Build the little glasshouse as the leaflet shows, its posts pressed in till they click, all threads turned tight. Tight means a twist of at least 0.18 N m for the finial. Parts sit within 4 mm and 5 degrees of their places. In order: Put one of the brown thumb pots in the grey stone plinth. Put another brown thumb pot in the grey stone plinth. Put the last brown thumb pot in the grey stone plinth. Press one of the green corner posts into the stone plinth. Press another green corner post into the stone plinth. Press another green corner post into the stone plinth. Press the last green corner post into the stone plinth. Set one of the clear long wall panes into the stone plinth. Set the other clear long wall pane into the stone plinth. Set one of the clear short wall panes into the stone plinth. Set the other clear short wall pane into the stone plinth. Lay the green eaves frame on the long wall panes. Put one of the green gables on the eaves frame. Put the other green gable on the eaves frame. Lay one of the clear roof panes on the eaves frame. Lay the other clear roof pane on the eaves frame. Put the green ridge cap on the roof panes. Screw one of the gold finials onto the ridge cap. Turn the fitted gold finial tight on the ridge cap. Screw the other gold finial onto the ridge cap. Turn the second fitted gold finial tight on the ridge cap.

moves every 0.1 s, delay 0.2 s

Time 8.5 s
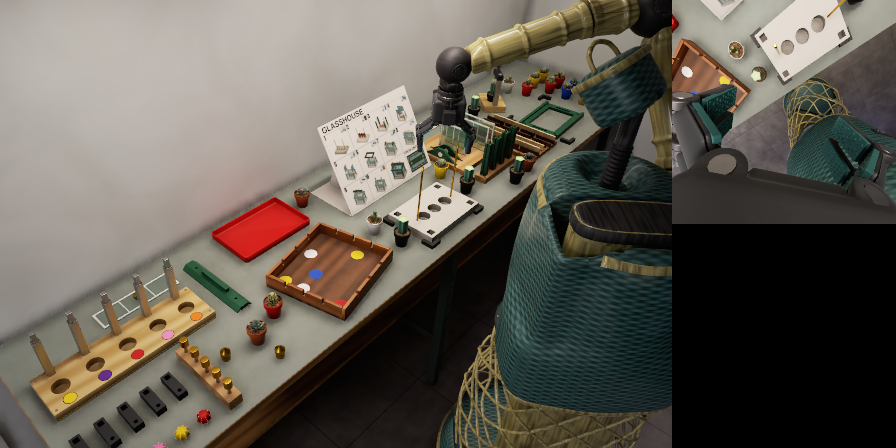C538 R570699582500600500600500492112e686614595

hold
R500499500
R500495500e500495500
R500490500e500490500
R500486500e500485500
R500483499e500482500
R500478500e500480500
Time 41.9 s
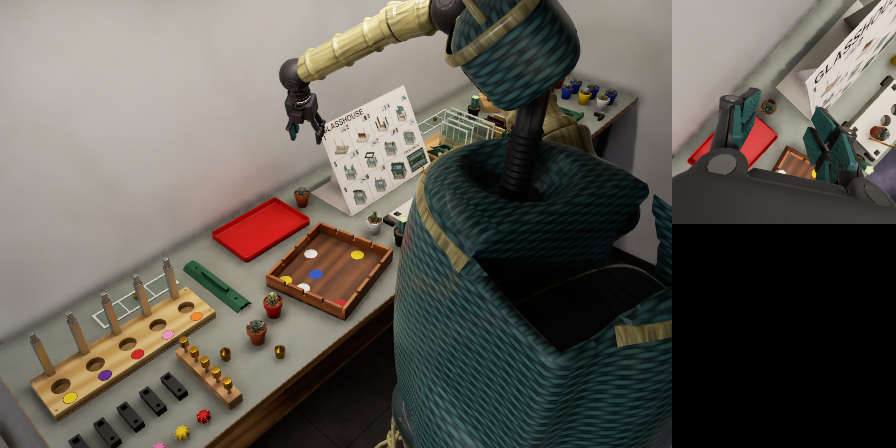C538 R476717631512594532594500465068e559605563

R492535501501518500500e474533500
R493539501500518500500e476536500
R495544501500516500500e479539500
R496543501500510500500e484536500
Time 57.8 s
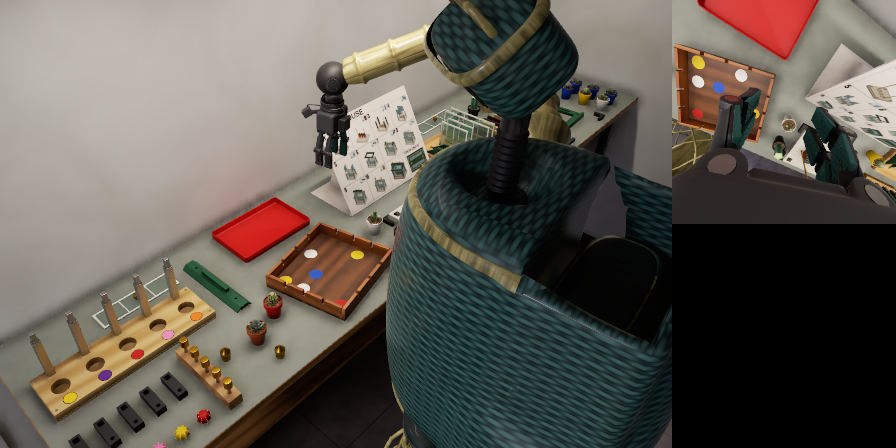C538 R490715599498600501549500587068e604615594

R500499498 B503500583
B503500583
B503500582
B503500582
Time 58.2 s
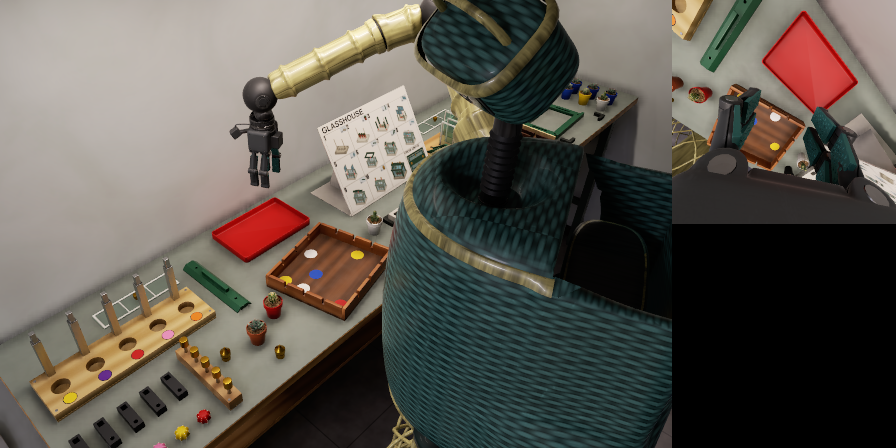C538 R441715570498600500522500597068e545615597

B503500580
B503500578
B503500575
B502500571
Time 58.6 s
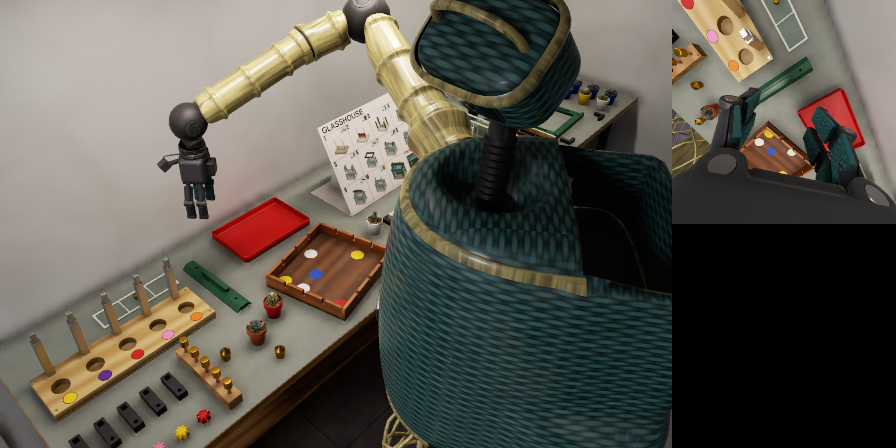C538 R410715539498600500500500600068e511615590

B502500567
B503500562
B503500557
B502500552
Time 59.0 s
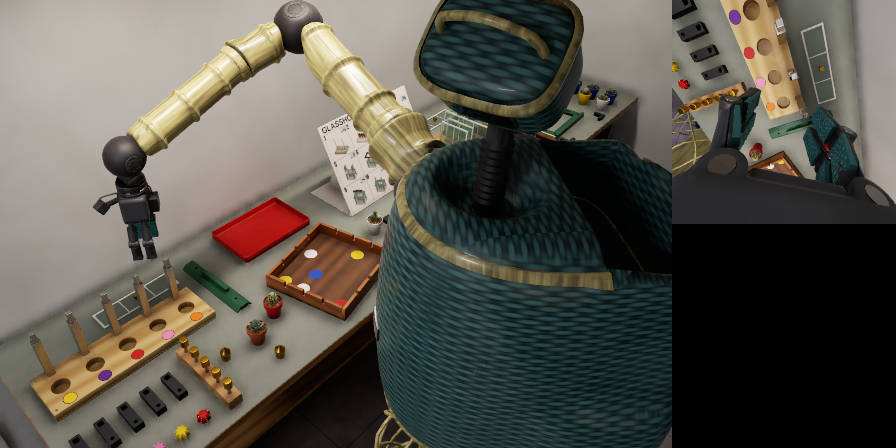C538 R386715502498600499478500598068e474615574

R501499500 B501500545
R502499501 B501500538
B502500532
B501500525
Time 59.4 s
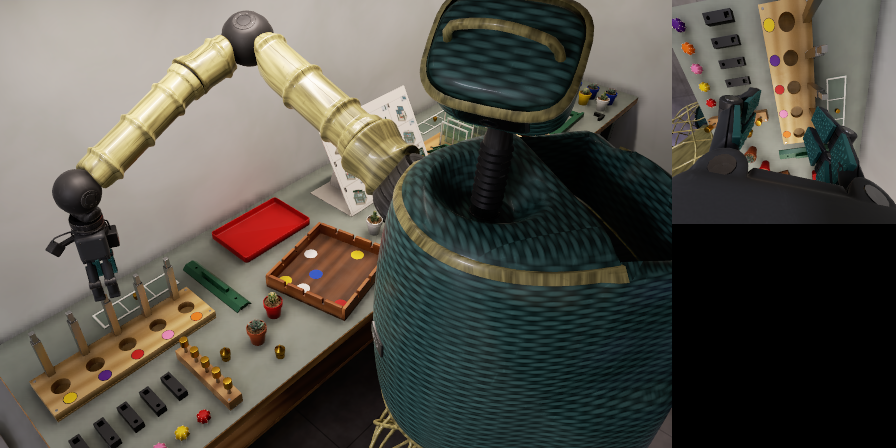C538 R373715469498600499462500592068e446615554

R499500500500501500500 B501500518
R501499502 B501500511
B499500503
B493500499
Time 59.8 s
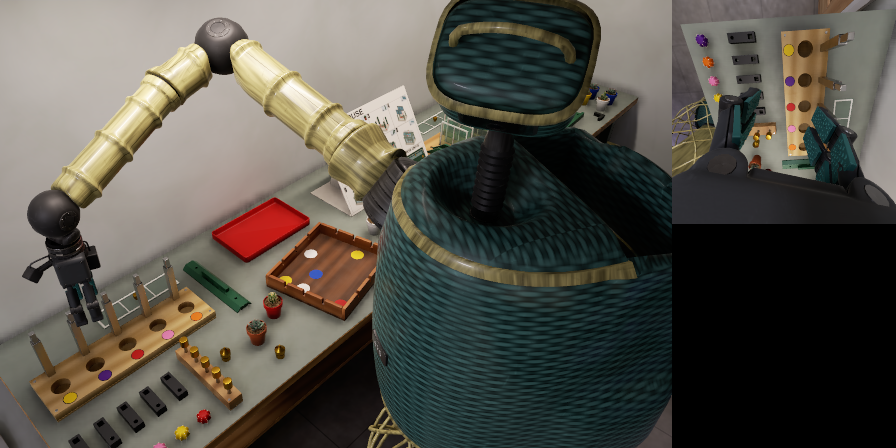C538 R370715456498600499456500590068e438615547

B485500498
B475500498
B465500497
B457500496
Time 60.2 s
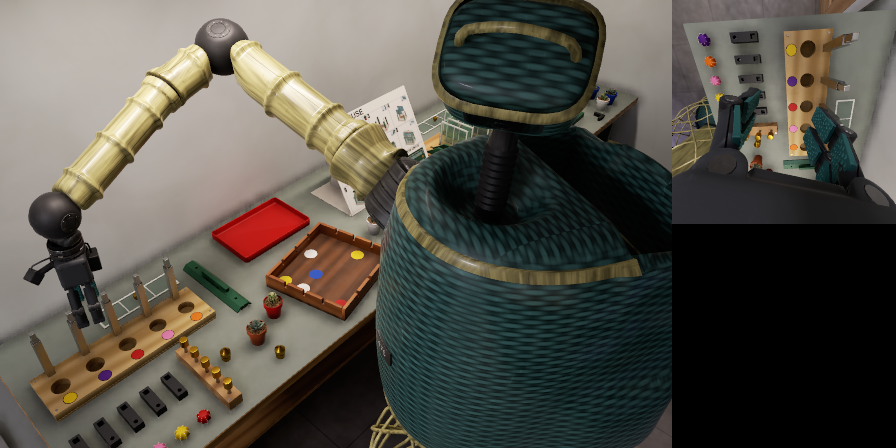C538 R373716457498600499456500590068e444615549

B450501495
B444501495
B439500497
B435500497
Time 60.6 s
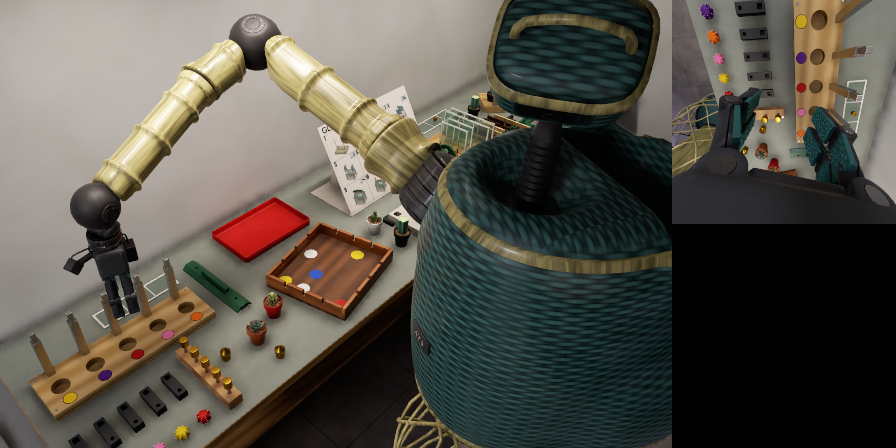C538 R393715466498600499457500590068e466615557

B432501495
B432501495
B433500497
B435500497
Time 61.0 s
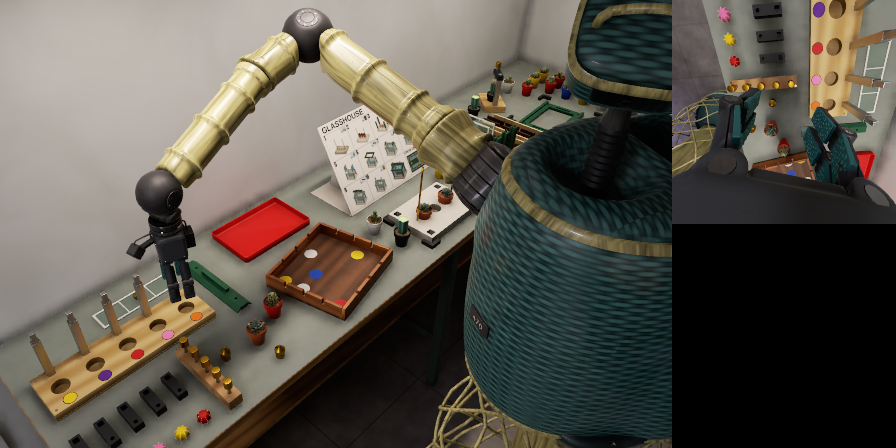C538 R422715477498600499459500591068e496615567

B438500495
B444500496
B450500496
B456500496
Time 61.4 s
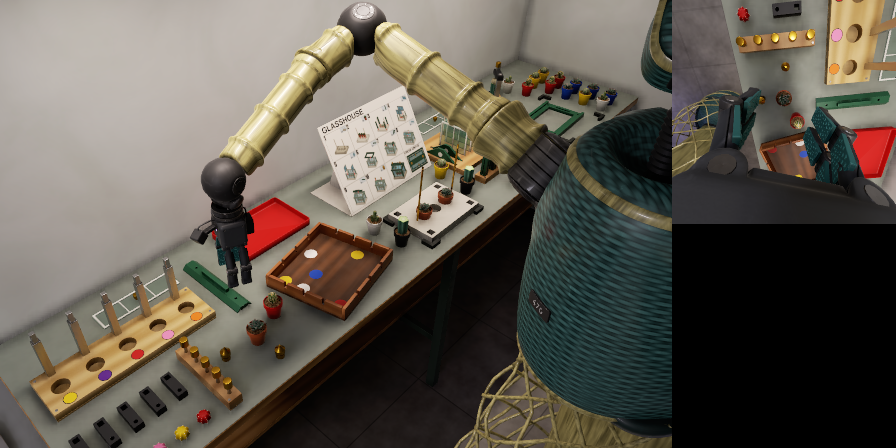C538 R449715486498600499459500591068e523615576

B465500497
B475500499
B484500499
hold
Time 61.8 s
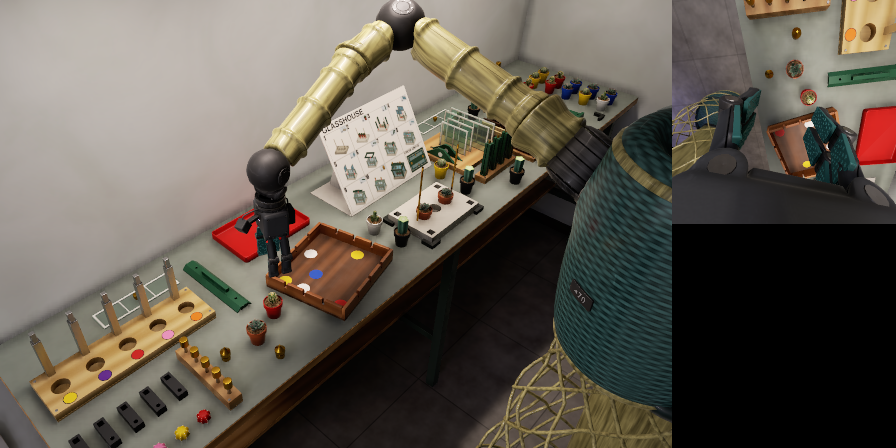C538 R467715493498600499460500592068e540615581

hold
hold
R500500499
hold
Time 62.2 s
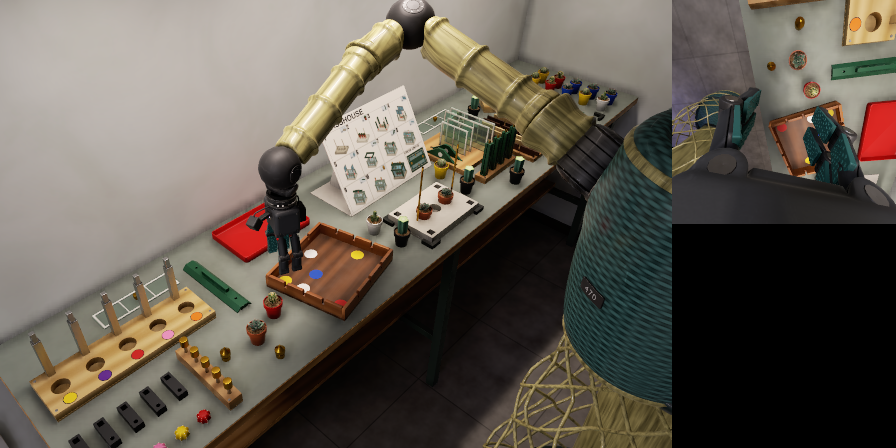C538 R469715494498600499460500592068e542615582

hold
hold
hold
hold
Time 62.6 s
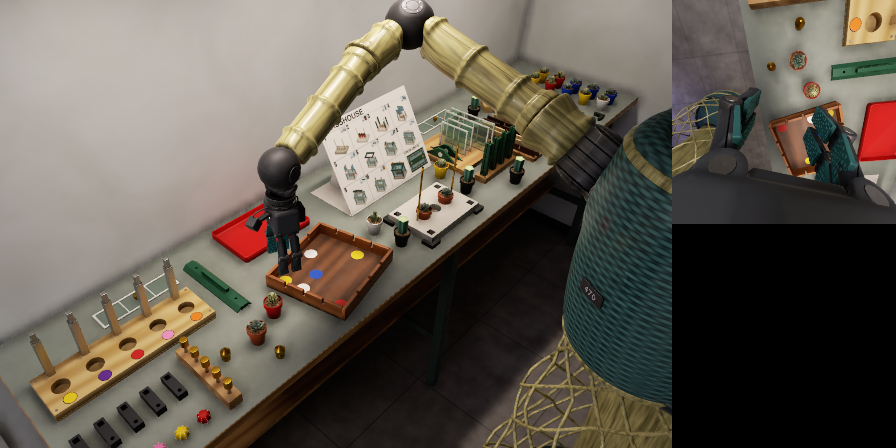C538 R469715494498600499460500592068e541615582

hold
R491500497500498500500
R480502495501496499500
R471510493501492498500
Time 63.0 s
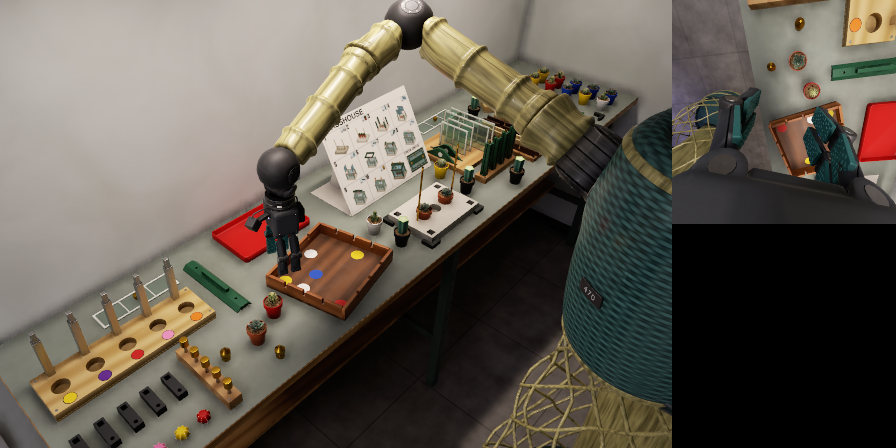C538 R469715494498600499460500592068e541615582

R465519492502488497500e473509472
R469532493502485497500e471516471
R477543495502483497500e473520473
R485548497503484497500e477523477
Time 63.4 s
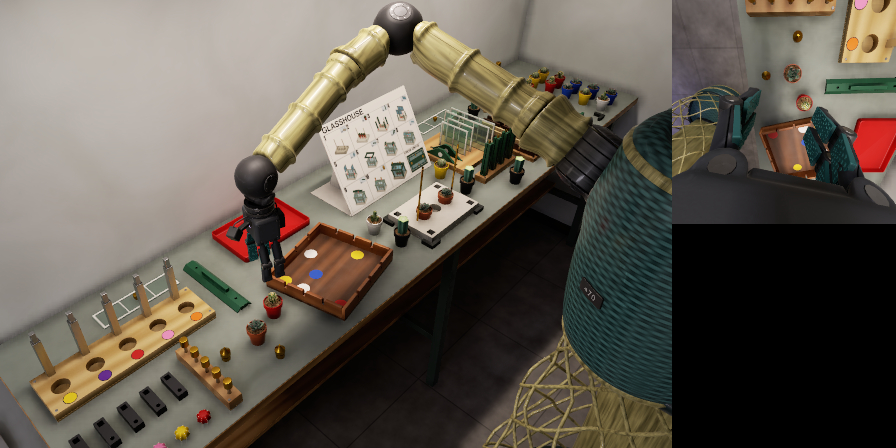C538 R455721491502600501447500585068e529618569

R491548498503486498500
R496544499501491499500
R499537499500496500500
R501527500500498501500e494513495
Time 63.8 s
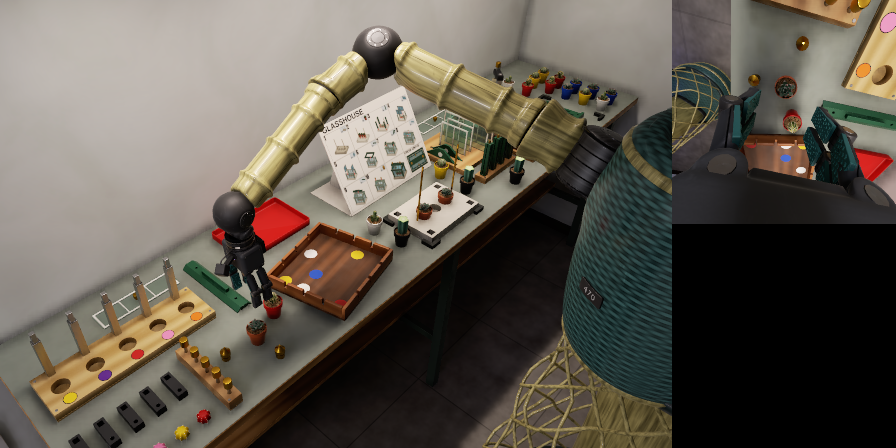C538 R449742490507600506430501571068e520628560

R501518500e496511498
R501510500e498506499
Re499502499
hold
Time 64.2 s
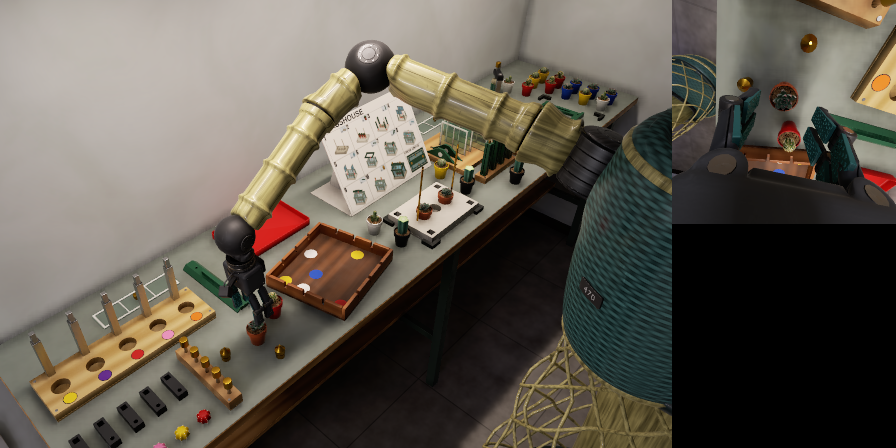C538 R449753490506600506428500569068e518632558

hold
hold
hold
R501509499
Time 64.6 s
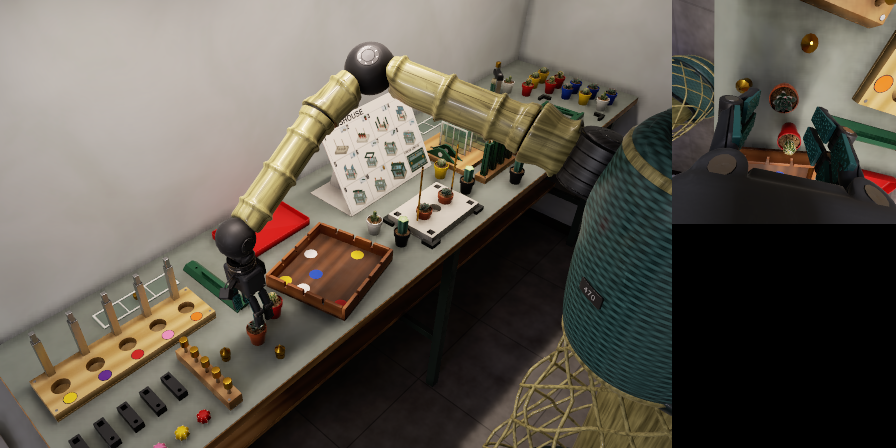C538 R449753490506600506428500569068e518632558

R502519499501501500500
R502528499e494515494
R501531499
R500527500
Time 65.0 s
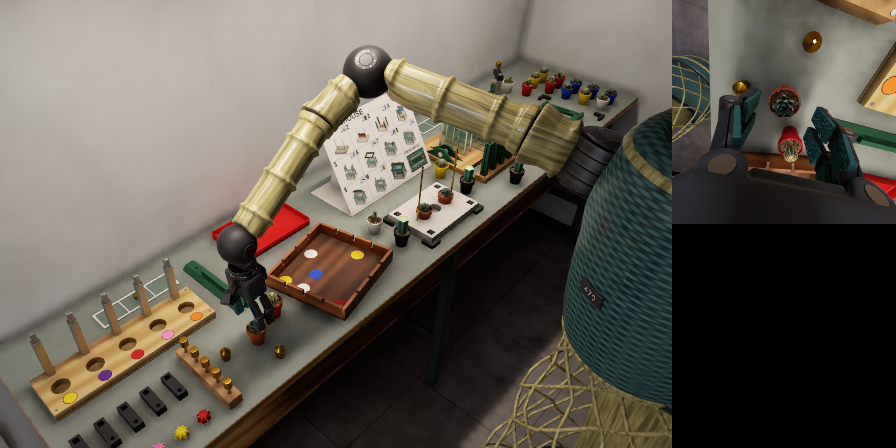C538 R449761489506600507428500570068e516636556

R500519500
R501510499
hold
hold
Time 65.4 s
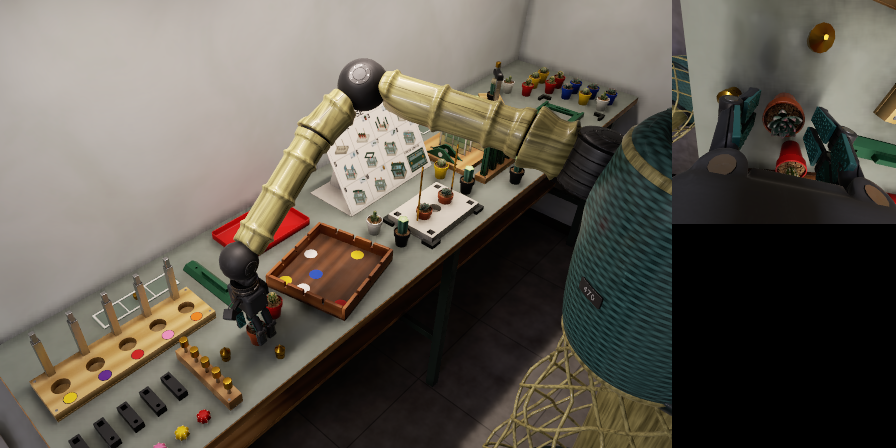C538 R449770489506600507428500570068e514640553

R501499501500500500477
hold
hold
R500499499
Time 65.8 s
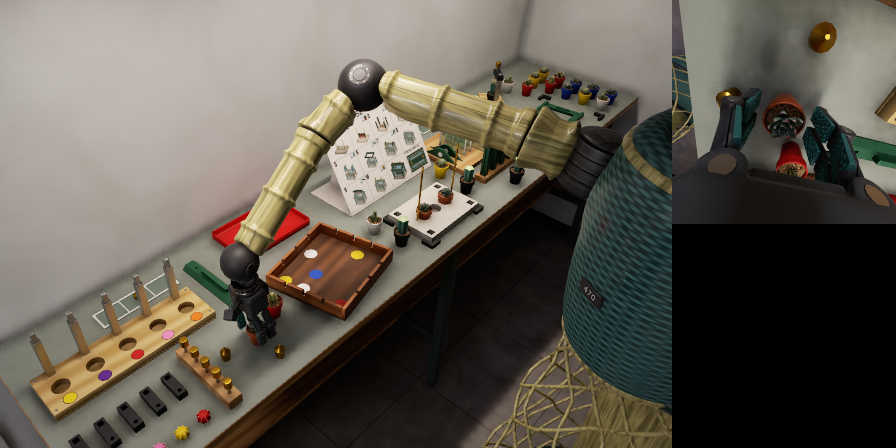C538 R449770489506600507428500570058e514640553

R500499499
R500493499
R500486500
R501480500e505491507
R501478499e505491507
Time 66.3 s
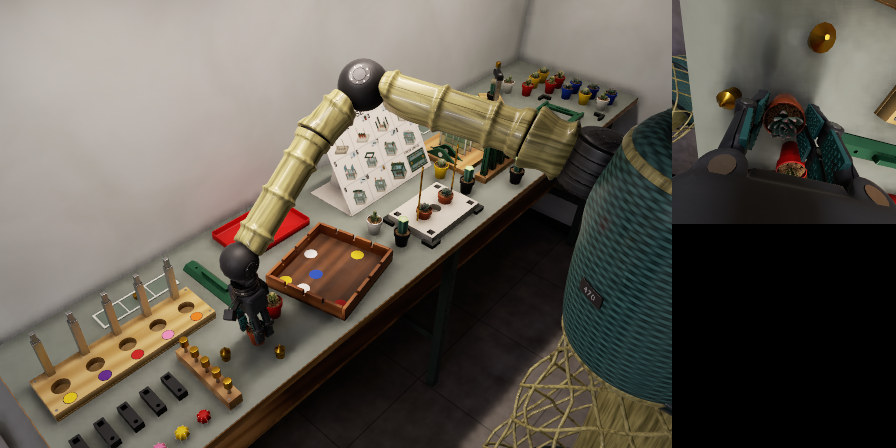C538 R449768489506600507428500570048e515638554

R501480499
R500485499
R500493499
hold
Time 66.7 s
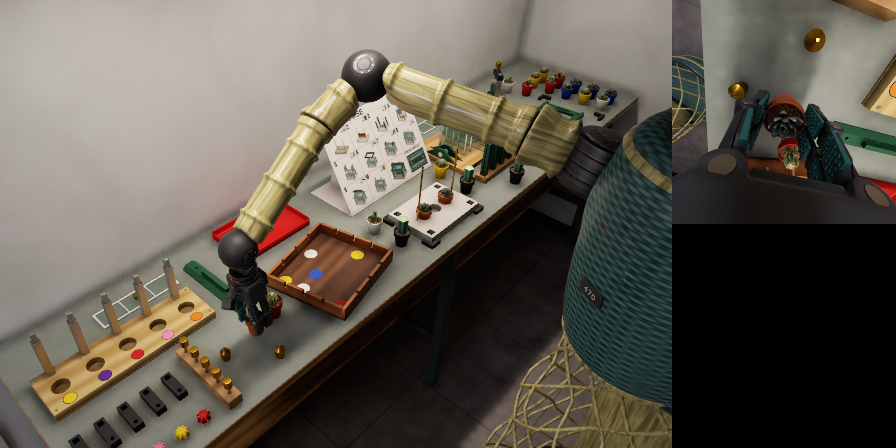C538 R449760489506600507428500570048e517635556

hold
R501489499
R503478498500499500500
R507466495500496500500e508486509
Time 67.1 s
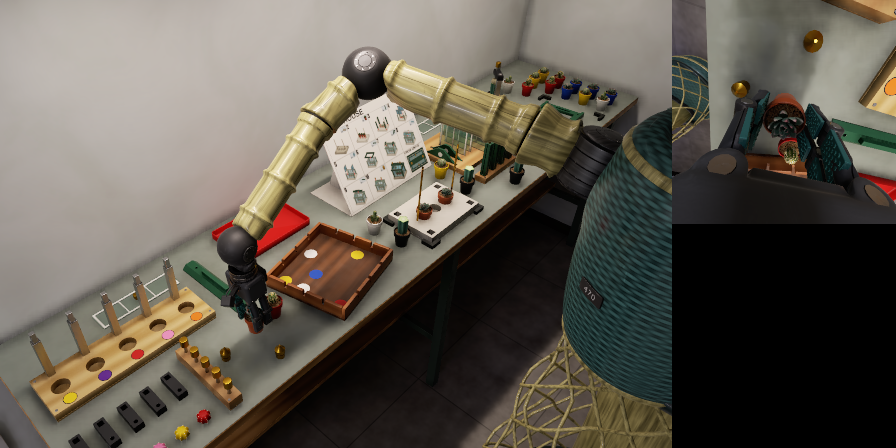C538 R449759489506600507428500570048e517634556

R513459492500492500500
R520457486500489500500
R527461480500486500500e510478506
R533468476500484499500e509482505
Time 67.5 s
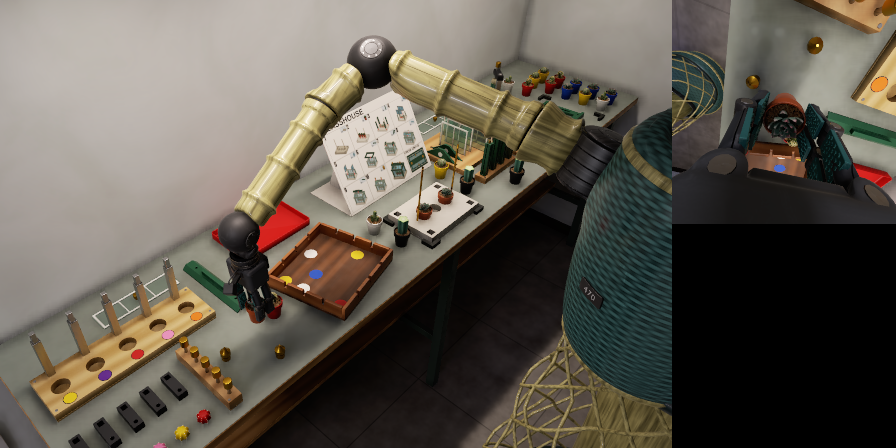C538 R452745488505600507424500565048e520628560

R538474473500483499500e506485502
R540481472500483499500e504486499
R541486472500482500500e502488496
R542491471500482500500e500490493
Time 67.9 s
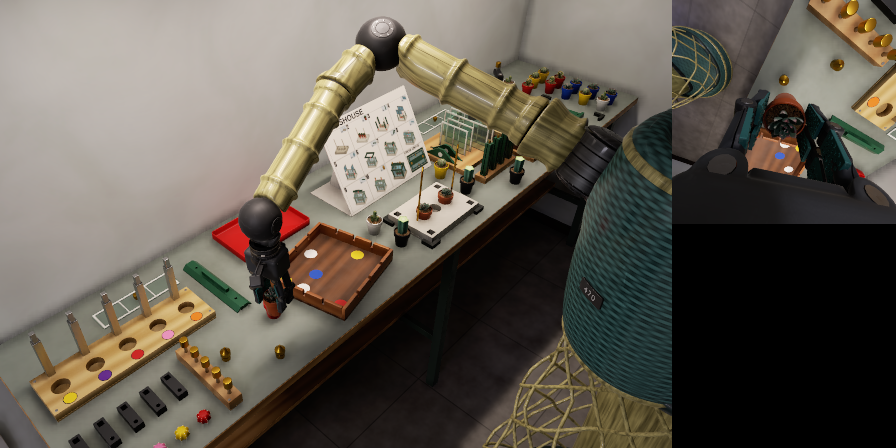C538 R468730476503600508410500543048e525617562

R543494470500482499500e497492490
R543496469500482499500e495493487
R543499469500483499500e494492485
R543503470500484499500e492494481
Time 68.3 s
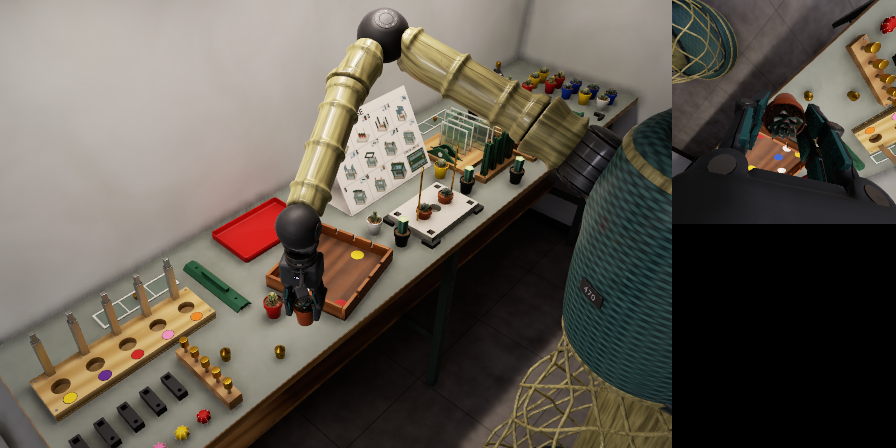C538 R484727465501600509402499520048e525614559

R542506471500485499500e490497478
R535512476500489499500e489501478
R526517482500492500500e489504481
R516519489499495500500
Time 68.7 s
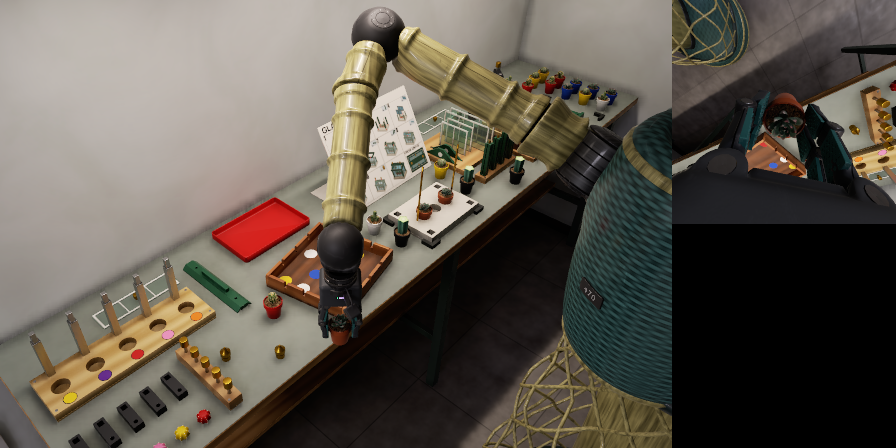C538 R505728451499600509400500493048e520611548

R509517494499498499500
R503510498
hold
R500500500500500500500
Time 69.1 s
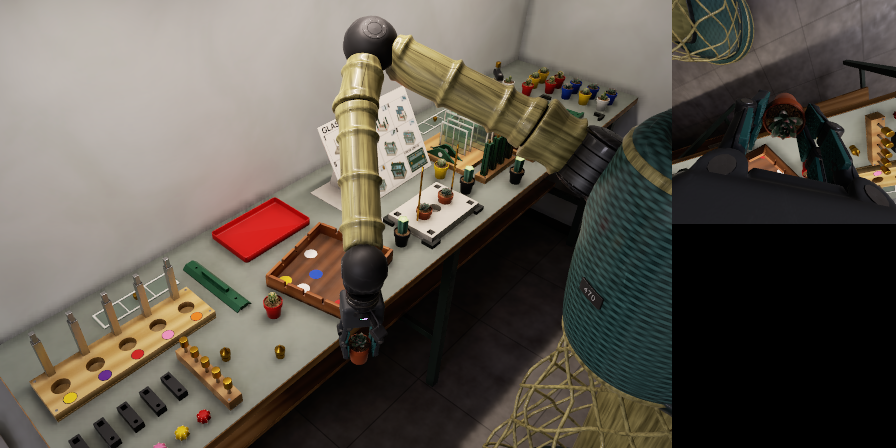C538 R511736447499600509401500487048e517614543

hold
hold
B495500496
B486500490
B476500483
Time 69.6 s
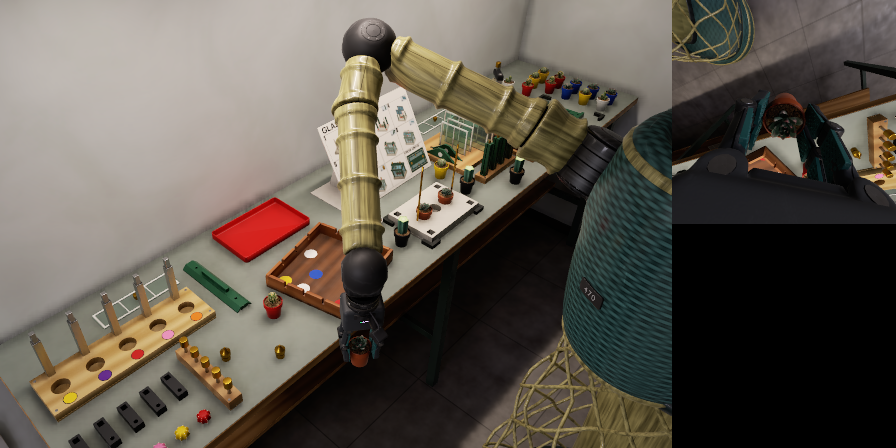C538 R511736447499600509401500487048e518614544

B466501476
R503497501 B457501469
B450502465
B444502461
